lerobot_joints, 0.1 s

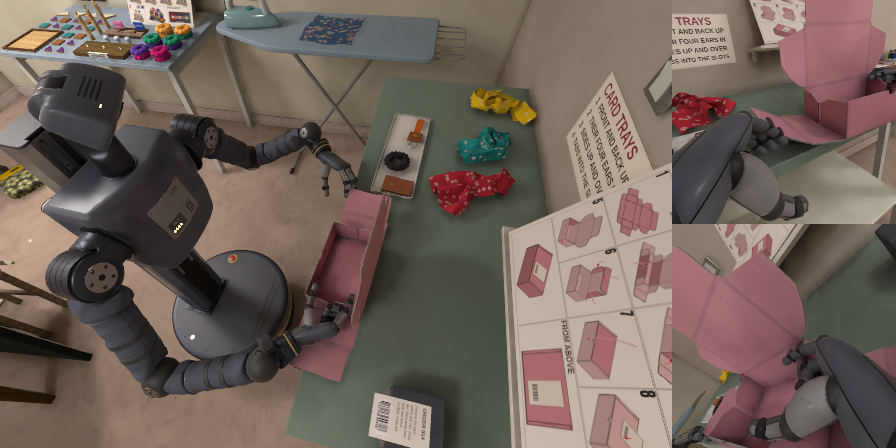R joints 15 24 -12 106 85 -42 40, 552 -81 868, 2 100 -4, 100 -2 0, 52, tips 26 2 125, 19 94 126, 6 43 73, -9 41 65, -21 39 59. L joints -3 34 21 120 81 -66 0, 468 267 830, 21 -65 -73, -90 17 -40, 65, tips 15 -6 125, 21 -87 126, 3 -86 125, -12 -86 121, -26 -84 111. Torso joints 533. Base. Camera 678 -344 1605, -19 53 -83, 96 26 -6
{"right_j1.pos": 15.4, "right_j2.pos": 24.5, "right_j3.pos": -11.7, "right_j4.pos": 106.0, "right_j5.pos": 85.0, "right_j6.pos": -41.6, "right_j7.pos": 39.9, "right_grip.pos": 54, "right_thumb_x.pos": 26.4, "right_thumb_y.pos": 1.9, "right_thumb_z.pos": 124.9, "right_index_x.pos": 19.4, "right_index_y.pos": 94.2, "right_index_z.pos": 125.9, "right_middle_x.pos": 6.3, "right_middle_y.pos": 43.4, "right_middle_z.pos": 72.8, "right_ring_x.pos": -9.5, "right_ring_y.pos": 40.5, "right_ring_z.pos": 64.8, "right_little_x.pos": -20.9, "right_little_y.pos": 38.9, "right_little_z.pos": 58.6, "left_j1.pos": -2.8, "left_j2.pos": 33.7, "left_j3.pos": 21.5, "left_j4.pos": 120.4, "left_j5.pos": 81.4, "left_j6.pos": -66.2, "left_j7.pos": -0.2, "left_grip.pos": 68, "left_thumb_x.pos": 14.8, "left_thumb_y.pos": -5.9, "left_thumb_z.pos": 124.6, "left_index_x.pos": 20.9, "left_index_y.pos": -86.6, "left_index_z.pos": 125.8, "left_middle_x.pos": 3.5, "left_middle_y.pos": -86.0, "left_middle_z.pos": 125.1, "left_ring_x.pos": -12.4, "left_ring_y.pos": -85.9, "left_ring_z.pos": 121.4, "left_little_x.pos": -26.4, "left_little_y.pos": -83.9, "left_little_z.pos": 110.6, "t1.pos": 533.1, "forward.pos": 0.0, "left.pos": 0.0, "turn_left.pos": 0.0}

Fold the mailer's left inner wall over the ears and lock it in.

{"right_j1.pos": 14.7, "right_j2.pos": 23.9, "right_j3.pos": -11.6, "right_j4.pos": 104.3, "right_j5.pos": 86.5, "right_j6.pos": -41.8, "right_j7.pos": 37.6, "right_grip.pos": 54, "right_thumb_x.pos": 14.8, "right_thumb_y.pos": 0.6, "right_thumb_z.pos": 124.7, "right_index_x.pos": 15.2, "right_index_y.pos": 92.3, "right_index_z.pos": 125.8, "right_middle_x.pos": 6.3, "right_middle_y.pos": 43.5, "right_middle_z.pos": 72.6, "right_ring_x.pos": -9.5, "right_ring_y.pos": 40.5, "right_ring_z.pos": 64.5, "right_little_x.pos": -21.0, "right_little_y.pos": 38.9, "right_little_z.pos": 58.2, "left_j1.pos": 4.0, "left_j2.pos": 36.7, "left_j3.pos": 17.9, "left_j4.pos": 116.7, "left_j5.pos": 86.7, "left_j6.pos": -68.8, "left_j7.pos": -6.7, "left_grip.pos": 61, "left_thumb_x.pos": 14.8, "left_thumb_y.pos": -9.9, "left_thumb_z.pos": 124.6, "left_index_x.pos": 20.9, "left_index_y.pos": -83.5, "left_index_z.pos": 125.8, "left_middle_x.pos": 4.3, "left_middle_y.pos": -82.9, "left_middle_z.pos": 125.2, "left_ring_x.pos": -12.4, "left_ring_y.pos": -83.6, "left_ring_z.pos": 121.4, "left_little_x.pos": -27.7, "left_little_y.pos": -85.9, "left_little_z.pos": 109.4, "t1.pos": 532.3, "forward.pos": 0.0, "left.pos": 0.0, "turn_left.pos": 0.0}
